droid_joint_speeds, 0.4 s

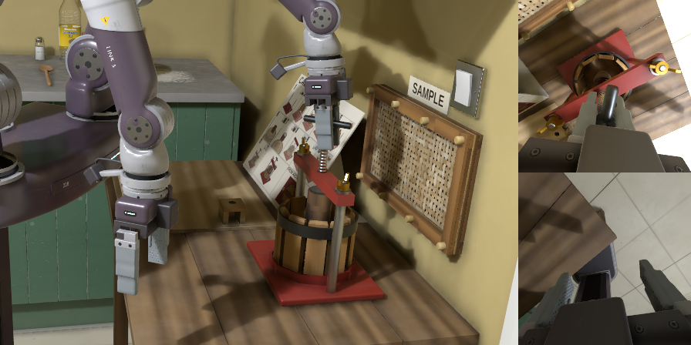R joints -7 -3 51 114 0 19 7, 312 -159 142, 0 0 -100, 0 -100 0, 94. L joints 3 20 16 91 3 44 -14, 510 209 271, 15 -2 -99, -16 -99 0, 23. Torso joints 749. Base. Camera 688 -1013 624, -23 92 -33, 96 26 7

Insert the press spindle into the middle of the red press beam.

[0.00, 0.00, 0.00, 0.00, 0.00, 0.00, 0.00, 0.00, 0.11, 0.11, -0.02, -0.16, 0.33, 0.27, -2.29, 0.33, 0.000, 0.000, 0.000, 0.000]
